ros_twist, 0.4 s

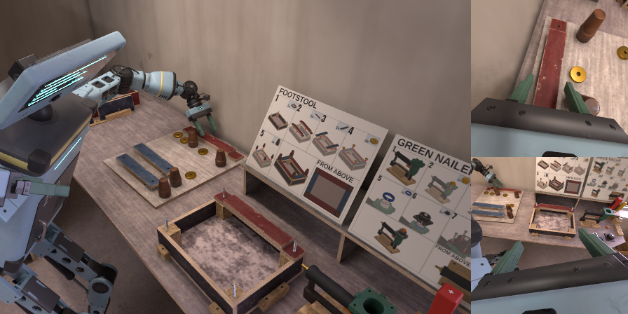R 293 -303 464, 59 59 -56, 80 -53 28, 110. L 463 641 73, 47 -43 -77, -68 -74 -1, 62. Base. Camera 713 -876 923, -7 84 -54, 100 8 -1

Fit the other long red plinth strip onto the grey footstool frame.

right_twist: {linear: {x: 0.000, y: 0.000, z: 0.000}, angular: {x: 0.00, y: 0.00, z: 0.00}}
right_gripper: {position: 0.110}
left_twist: {linear: {x: 0.000, y: 0.000, z: -0.074}, angular: {x: 0.00, y: 0.00, z: 0.00}}
left_gripper: {position: 0.062}
cmd_vel: {linear: {x: 0.000, y: 0.000}, angular: {z: 0.000}}
